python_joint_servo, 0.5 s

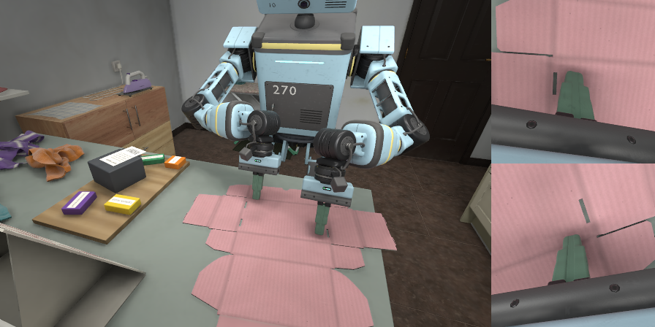R joints 83 15 -71 90 46 -93 66, 545 -40 867, 29 0 -96, -1 -100 -1, 0. L joints 78 20 -55 79 40 -87 43, 632 144 868, 36 -1 -93, -2 -100 0, 0. Torso joints 443. Base. Camera 1114 113 1305, -83 -27 -49, -31 95 -1
right.servo_j([1.457, 0.267, -1.238, 1.568, 0.807, -1.616, 1.160])
right.gripper.move(0.000)
left.servo_j([1.368, 0.355, -0.968, 1.387, 0.692, -1.513, 0.755])
left.gripper.move(0.000)
torso.move(0.443)
base.move(0.000, 0.000, 0.000)

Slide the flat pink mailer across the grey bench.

right.servo_j([1.384, 0.416, -1.234, 1.854, 0.890, -1.731, 1.271])
left.servo_j([1.307, 0.322, -0.993, 1.558, 0.690, -1.655, 0.907])
torso.move(0.442)
